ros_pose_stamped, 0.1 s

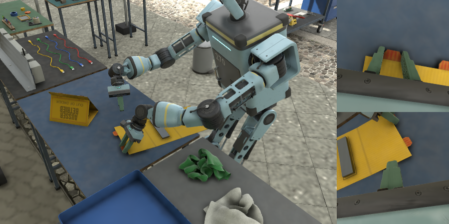R 618 -121 884, 11 76 -64, 99 -15 -1, 0. L 670 93 816, 57 4 -82, 8 -100 1, 35. Base. Camera 844 1122 1792, -29 -75 -60, -93 36 0
right_pose: {position: {x: 0.6182, y: -0.1213, z: 0.8837}, orientation: {x: -0.687, y: -0.591, z: -0.318, w: 0.279}}
right_gripper: {position: 0.0000}
left_pose: {position: {x: 0.6701, y: 0.0933, z: 0.8160}, orientation: {x: -0.954, y: -0.040, z: -0.298, w: 0.010}}
left_gripper: {position: 0.0351}
base: {forward: 0.0000, left: 0.0000, turn_left: 0.000}

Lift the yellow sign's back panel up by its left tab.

right_pose: {position: {x: 0.6181, y: -0.1212, z: 0.8836}, orientation: {x: -0.687, y: -0.591, z: -0.318, w: 0.279}}
left_pose: {position: {x: 0.6702, y: 0.0932, z: 0.8179}, orientation: {x: -0.953, y: -0.041, z: -0.300, w: 0.009}}
left_gripper: {position: 0.0296}
